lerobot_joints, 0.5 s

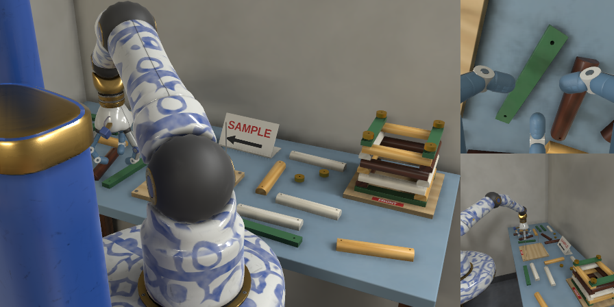R joints -60 64 -2 57 2 59 -39, 373 527 846, 0 0 -100, -12 99 0, 49, tips 0 -32 133, 28 16 133, -28 16 133. Torso joints 562. Base. Camera -377 -403 1463, 70 55 -46, 61 -79 0
{"j1.pos": -60.2, "j2.pos": 64.2, "j3.pos": -1.8, "j4.pos": 57.5, "j5.pos": 1.9, "j6.pos": 58.6, "j7.pos": -38.5, "grip.pos": 34, "thumb_x.pos": 0.0, "thumb_y.pos": -32.4, "thumb_z.pos": 133.2, "index_x.pos": 27.9, "index_y.pos": 16.5, "index_z.pos": 133.1, "middle_x.pos": -27.9, "middle_y.pos": 16.5, "middle_z.pos": 133.1, "t1.pos": 561.9, "forward.pos": 0.0, "left.pos": 0.0, "turn_left.pos": 0.0}

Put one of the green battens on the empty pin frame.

{"j1.pos": -58.9, "j2.pos": 69.3, "j3.pos": -1.6, "j4.pos": 52.6, "j5.pos": 1.7, "j6.pos": 58.3, "j7.pos": -39.5, "grip.pos": 34, "thumb_x.pos": 0.0, "thumb_y.pos": -32.2, "thumb_z.pos": 133.7, "index_x.pos": 27.7, "index_y.pos": 16.6, "index_z.pos": 133.6, "middle_x.pos": -27.7, "middle_y.pos": 16.6, "middle_z.pos": 133.6, "t1.pos": 561.9, "forward.pos": 0.0, "left.pos": 0.0, "turn_left.pos": 0.0}
